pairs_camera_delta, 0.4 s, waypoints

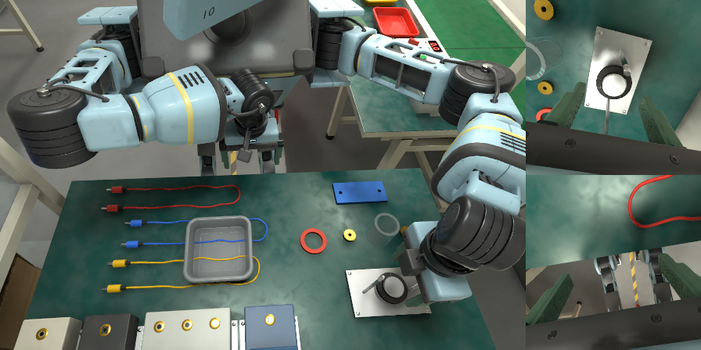R -27 -34 738, -2 55 84, -99 8 -7, 110. L 254 183 542, -3 55 83, 6 83 -55, 69. Base. Camera 644, 2 -55 -83

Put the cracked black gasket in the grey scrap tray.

R: position x=+0 y=+0 z=+0 | L: position x=-2 y=+29 z=+42 rotation rx=-0.4 ry=+0.1 rz=+0.0 | base forward=+0 left=+0 turn_left=+0.0
